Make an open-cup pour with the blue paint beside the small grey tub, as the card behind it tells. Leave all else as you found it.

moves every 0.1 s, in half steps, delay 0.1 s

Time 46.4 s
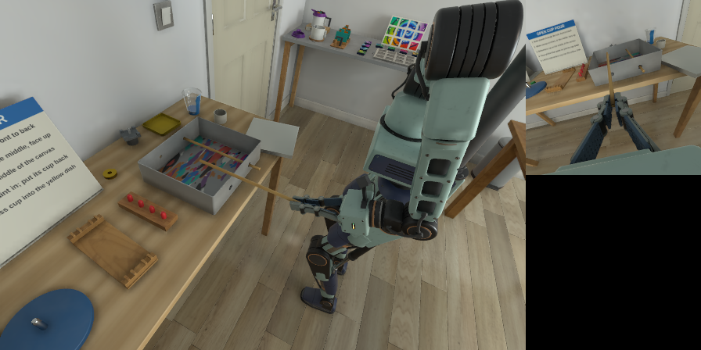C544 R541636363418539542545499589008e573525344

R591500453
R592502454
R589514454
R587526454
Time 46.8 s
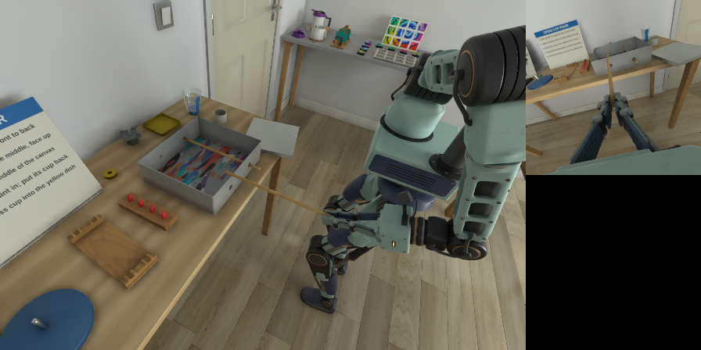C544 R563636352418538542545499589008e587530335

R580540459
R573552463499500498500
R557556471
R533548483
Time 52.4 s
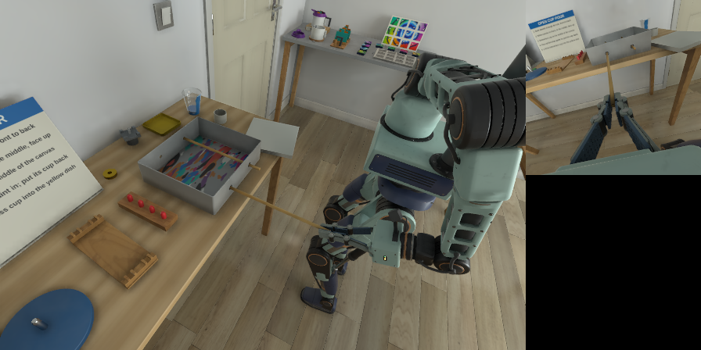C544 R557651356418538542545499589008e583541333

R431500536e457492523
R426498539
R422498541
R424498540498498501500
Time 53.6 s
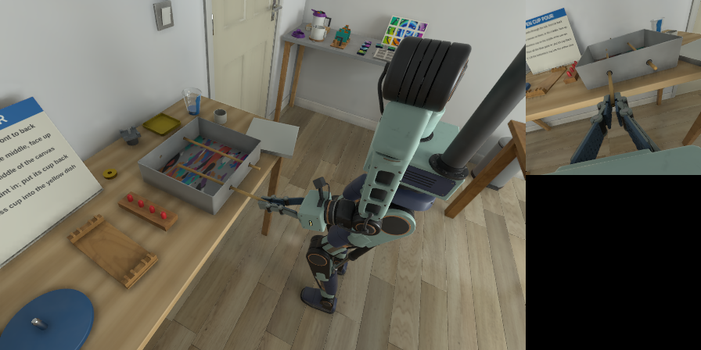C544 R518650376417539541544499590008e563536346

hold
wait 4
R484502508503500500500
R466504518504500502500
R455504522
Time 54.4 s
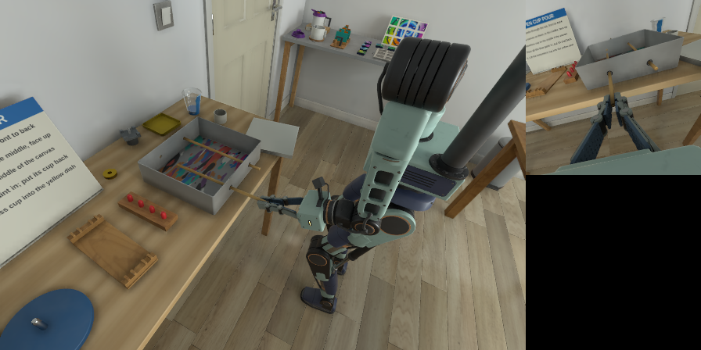C544 R517650376417538541544499590008e562536346

R459502519
R463500521
R467500517
R479500509501500502500
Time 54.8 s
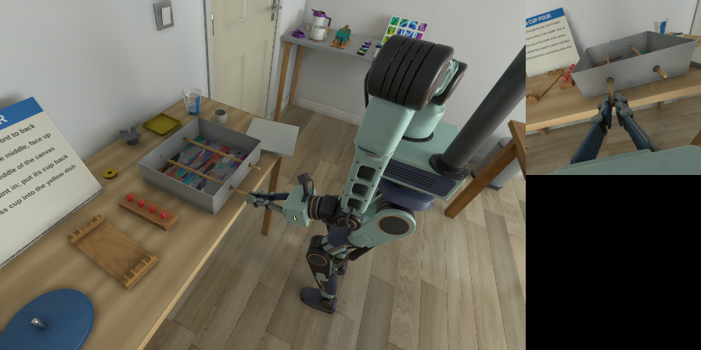C544 R507651381417537542544498590008e558537350

hold
hold
hold
hold
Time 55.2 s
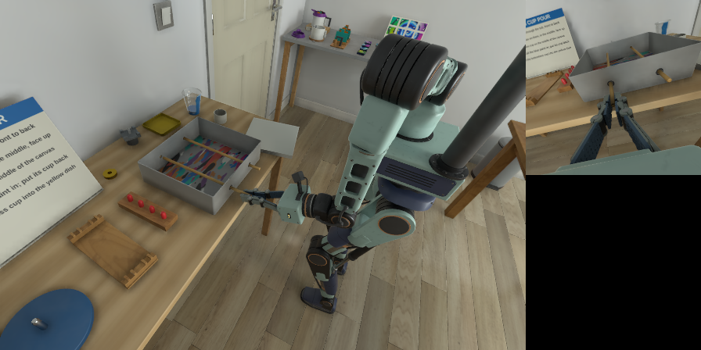C544 R505651382417536542544498590008e557537350

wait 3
R497502500
R493502504
R490500506
R490500506
R488500505
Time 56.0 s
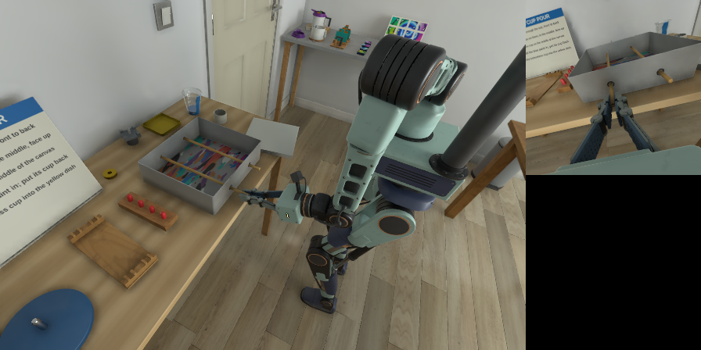C544 R504651383417536542545498590008e557538350

R487500506
R490500506
R494500505
hold
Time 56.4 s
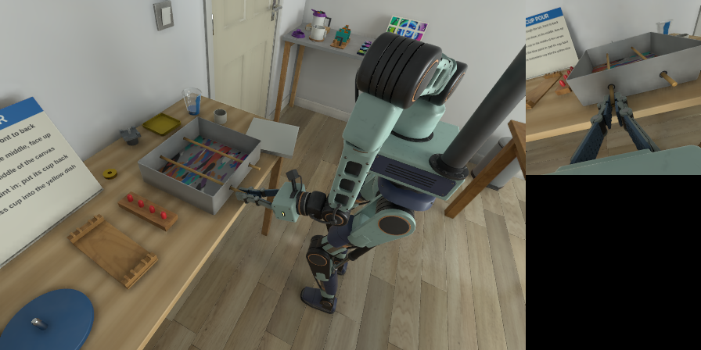C544 R501651384417536542544498590008e556537352

hold
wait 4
R494500502
R487500506498500501500
R484498508
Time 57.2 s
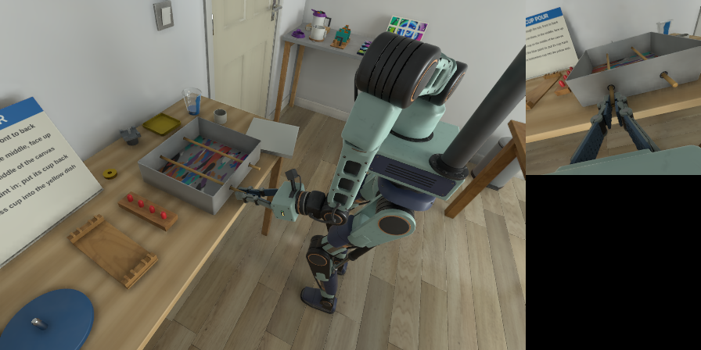C544 R500651384417536542545498590008e555538352

R484498508
hold
R496500501
hold
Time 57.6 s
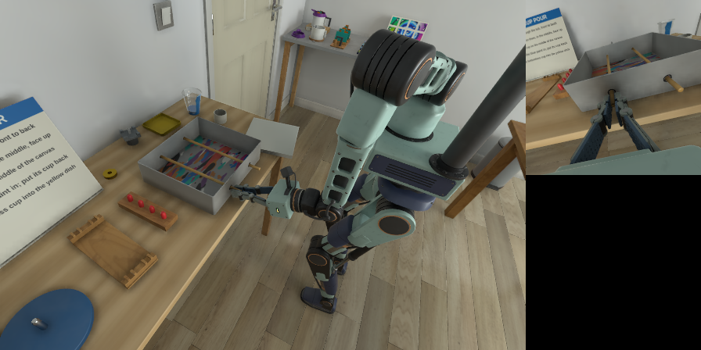C544 R497651386417536542544499590008e554537353

hold
R500500500500500500520
hold
hold
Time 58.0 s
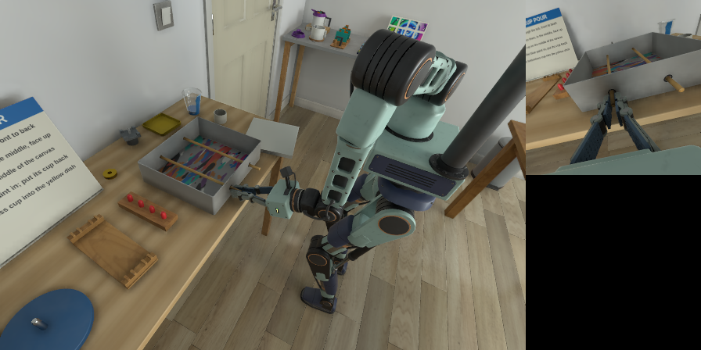C544 R497651386417536542544499590012e554537353

hold
hold
hold
R515488493
R531476484
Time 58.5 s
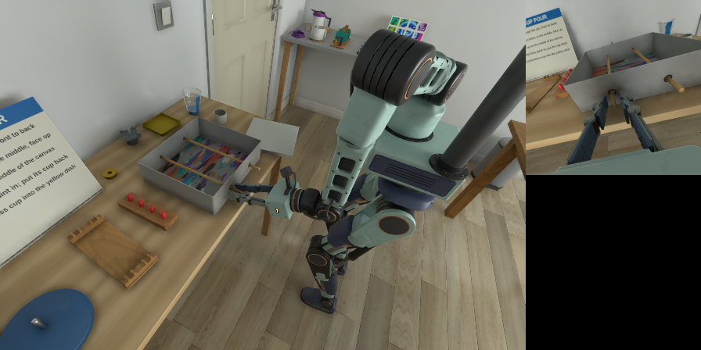C544 R497651386417536542544499590028e554537353

R541470481
R539470481
R533474483
R525480487
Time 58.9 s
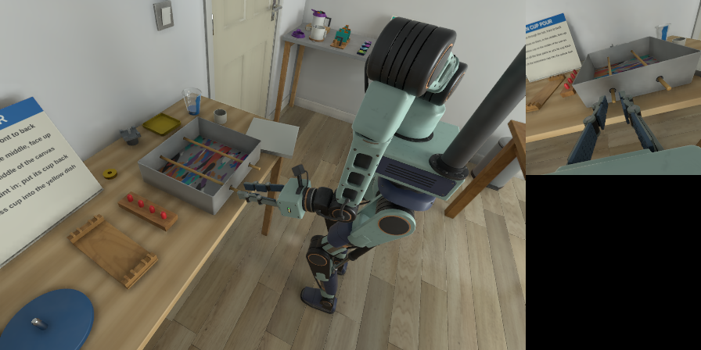C544 R505645382417536542544499590028e559531352

R513488494
R504496499
hold
hold
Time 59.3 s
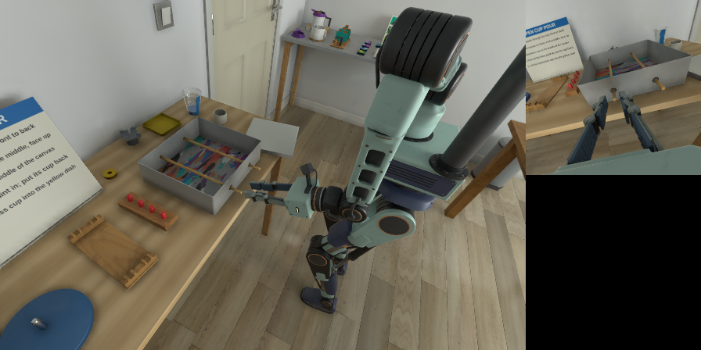C544 R509643380417536542544499590028e561529351

B500499500
B500497500
B499494500
B499490500
B499487500
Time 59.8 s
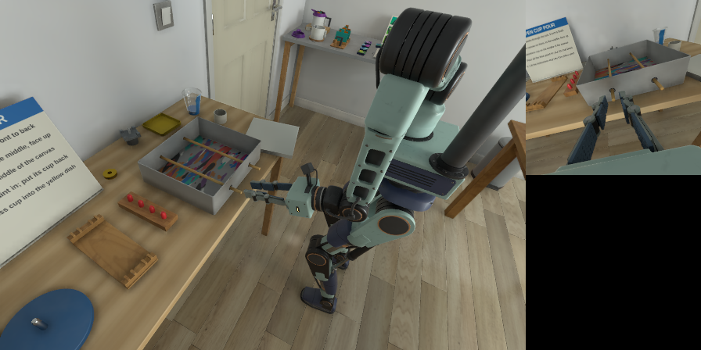C544 R509643382417536542545499590028e562529353

B499484500
B498481500
B498478500
B498475500
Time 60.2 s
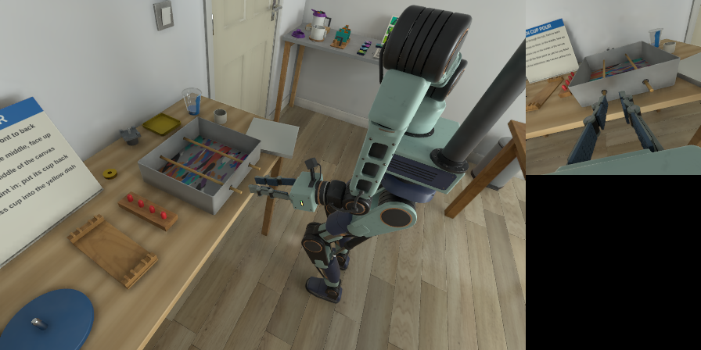C544 R513643387417536542544499590028e565529358

B498473500
B497471500
B497469500
B497467500
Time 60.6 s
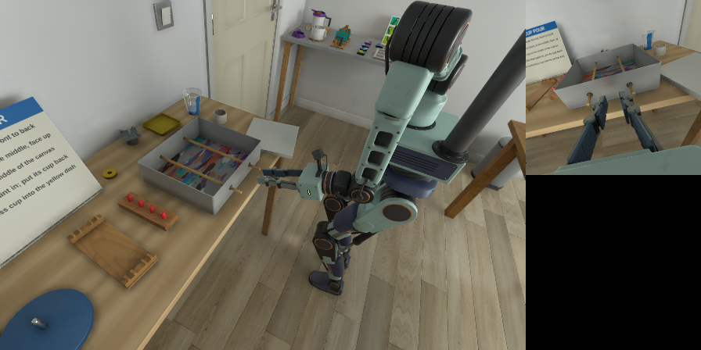C544 R519643397417536542544499590028e571529368

B497465499
B497463499
B497462500
B497461500
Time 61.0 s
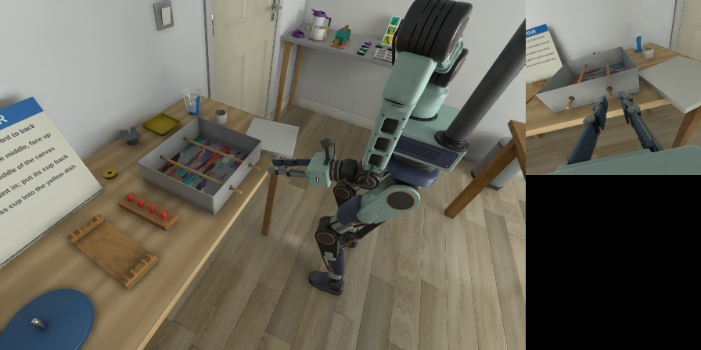C544 R527643410417536542545499589028e579529381

B496461500
B496461500
B496461500
B497461500
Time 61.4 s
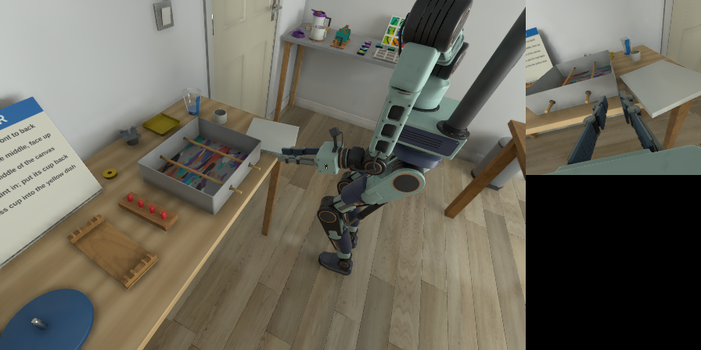C544 R536643424417536542545499590028e588529395

B497461500
B497462500
B496463500
B497464500
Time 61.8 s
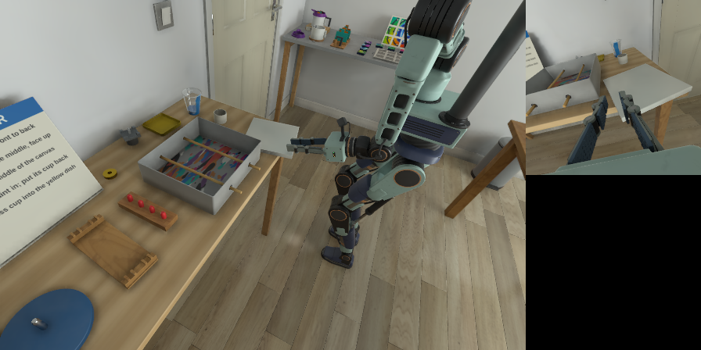C544 R544643439417536542545499590028e597529410

B497466499
B497468499
B497470500
B498472500
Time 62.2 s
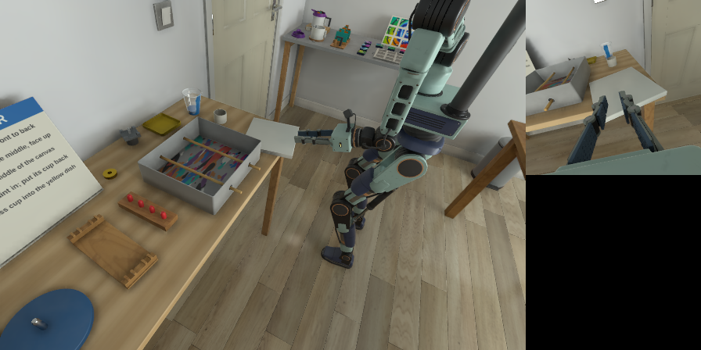C544 R552643452417536542545499589028e605529422

B498474500
B498477500
B498480500
B498484500
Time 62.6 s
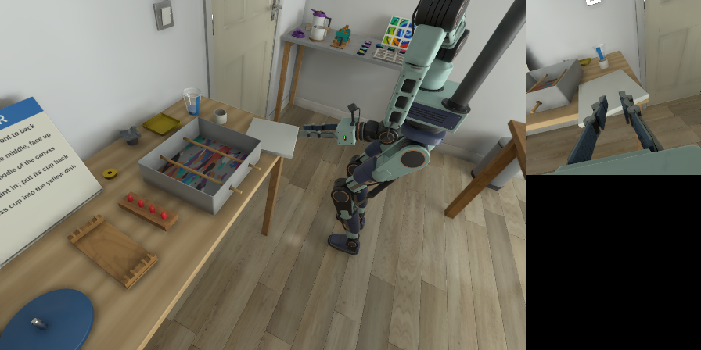C544 R558643462417536542545499589028e611529432

B499487500
B499490500
B499492500
hold
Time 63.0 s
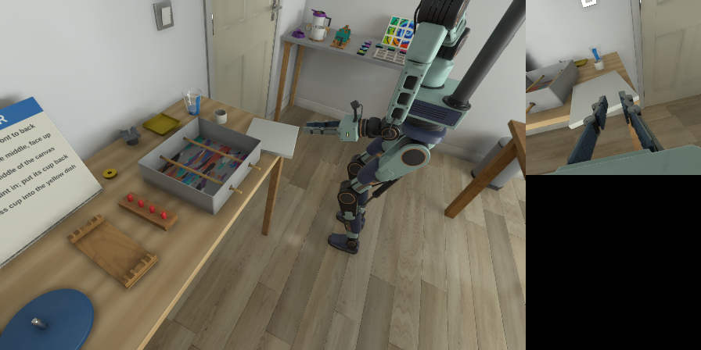C544 R562643467417536542545499589028e614529438

hold
hold
hold
hold
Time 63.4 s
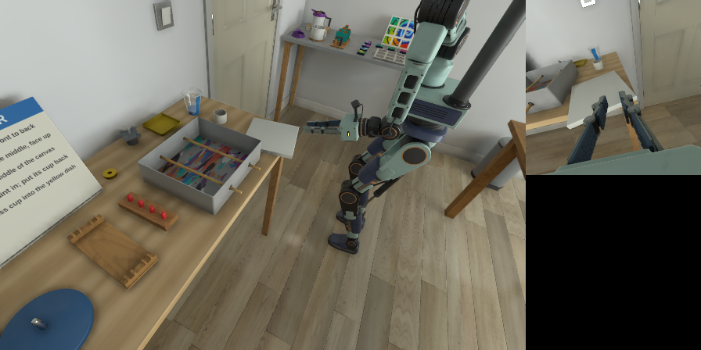C544 R562643467417536542545499589028e614529438

R502500499491500505517
R502500496481502511500
R503500495474502516500
R502500493470502517500
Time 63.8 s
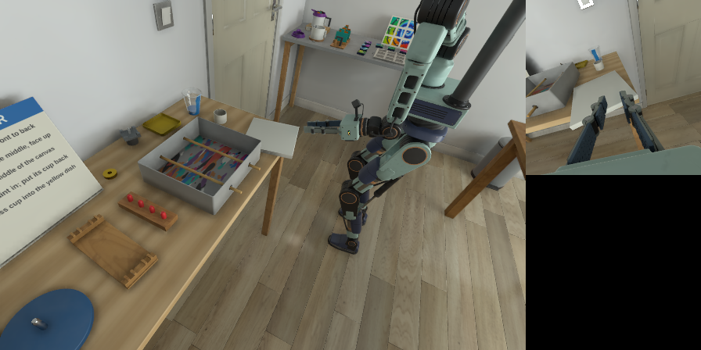C544 R562642467416536540545507589036e614529438

R502500493469502518500
R502500493467502520500
R504500492467502520500
R505500493467502520500
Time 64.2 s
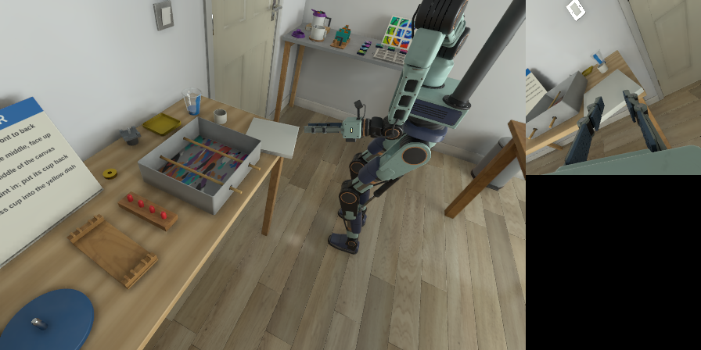C544 R563642465411532533543537582045e613533437

R503500495467502520500
R502500493466502518500
R502500493466504518500
R503500495467504520500
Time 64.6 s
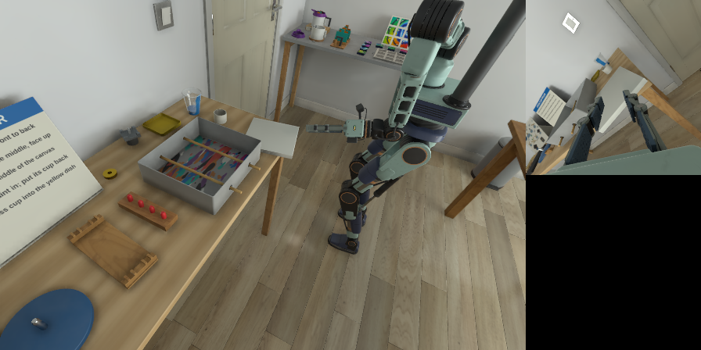C544 R563642464408527527538559571045e612537436

R502500493467502520500
R504500492467502520500
R503500495467502520500
R503500495467502520500
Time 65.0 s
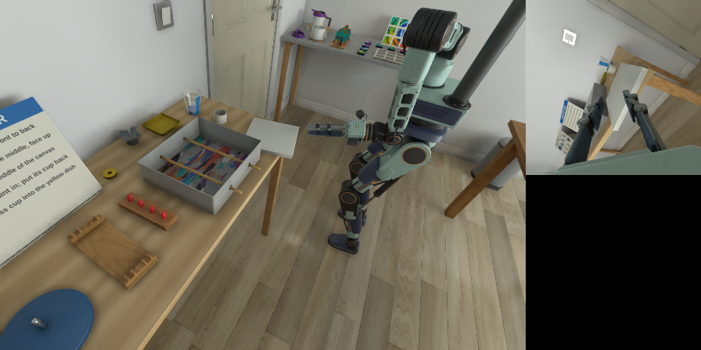C544 R564642463405520524530580552045e611543435

R502498493465502521500
R505500493467504520500e512528483
R505500493467502520500e524526472
R504500492467502520500e528526471
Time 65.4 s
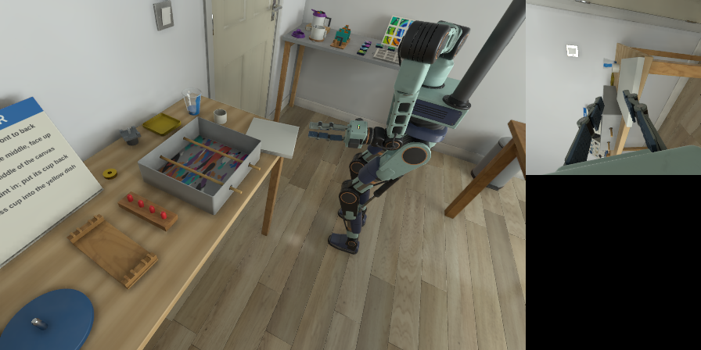C544 R565642461403511522517594530045e611550433

R502500496470502517500e535526471
R503500495474502516500e535518471
R505498496479502512500e529516478
R502500496484502508500
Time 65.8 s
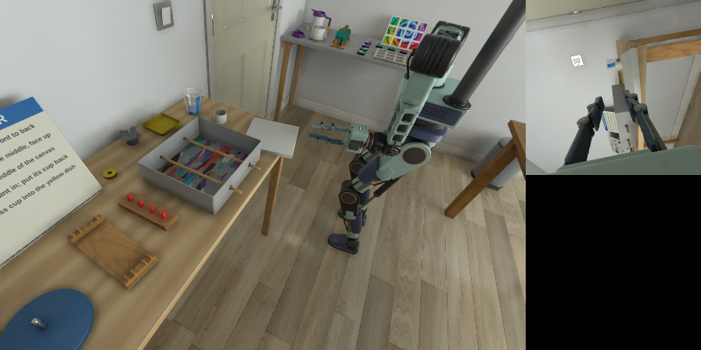C544 R565642460402502522504600508045e618555426

Re512506493
R500500500498500501500
hold
hold
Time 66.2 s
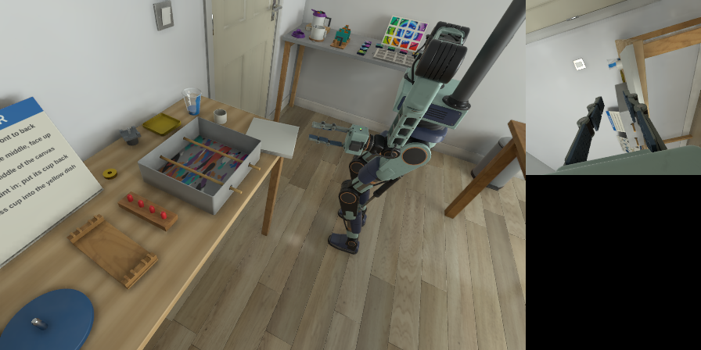C544 R566642460403500522500600500045e621557424

hold
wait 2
R496524501
R488548502
R480562501
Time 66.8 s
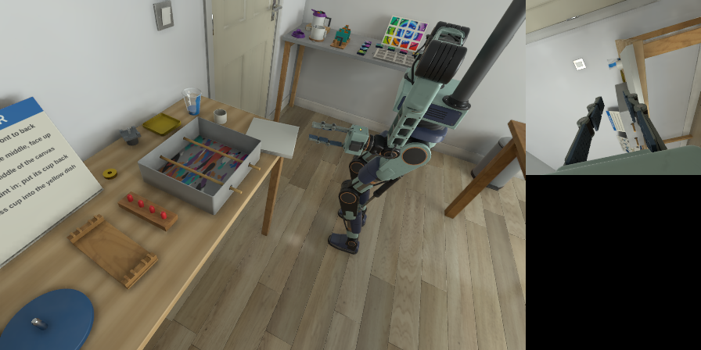C544 R565644460403500522500600500045e621558424

R474564503
R464550507499498498500
R458528509
R458512509
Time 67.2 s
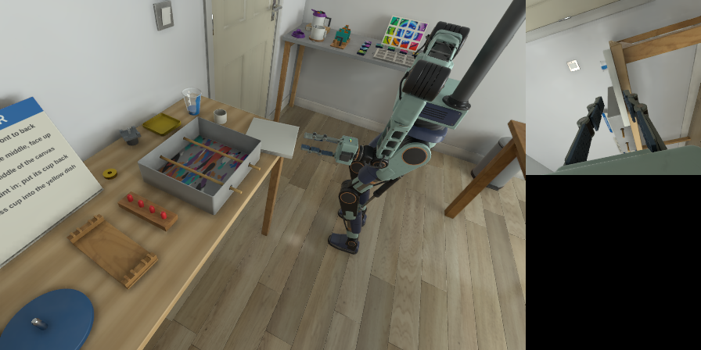C544 R558657461402500522500600500045e618572426

R462506508
R464500507
R470498507
R480500504
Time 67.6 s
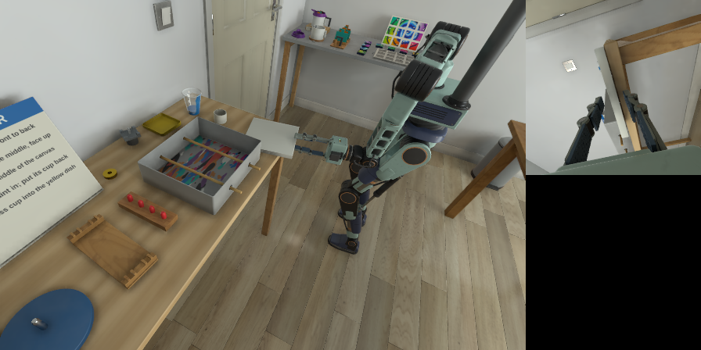C544 R551658462402500522500600500045e616572428

hold
hold
hold
R501500502500500500460
R501500502500500500460
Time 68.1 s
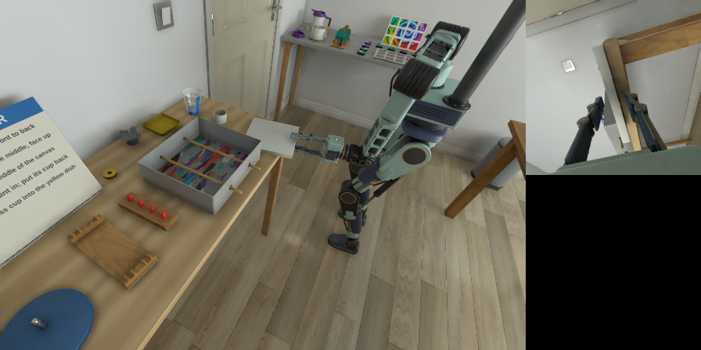C544 R548658463402500522500600500045e615571429

R500500500500500500460
R500500500500500500461
hold
hold
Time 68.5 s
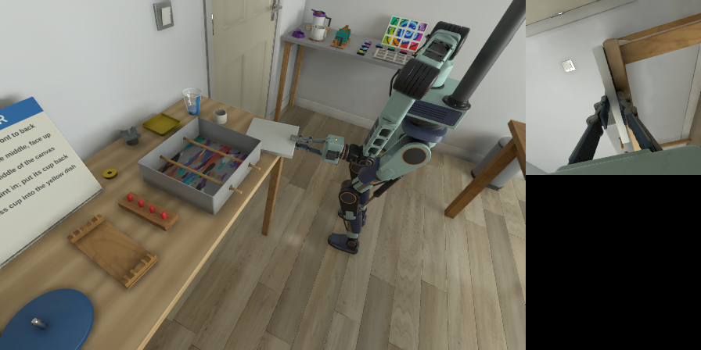C544 R549658463402500522500600500017e615571429

hold
hold
hold
hold
R502476506
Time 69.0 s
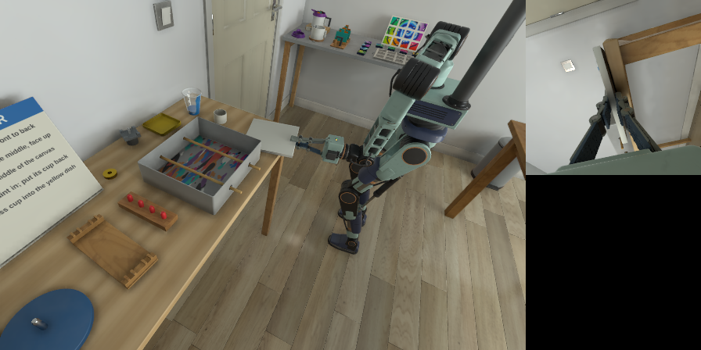C544 R549658463402501522501600500012e615571429

R503452513
R503432513
R503424513
R502416512
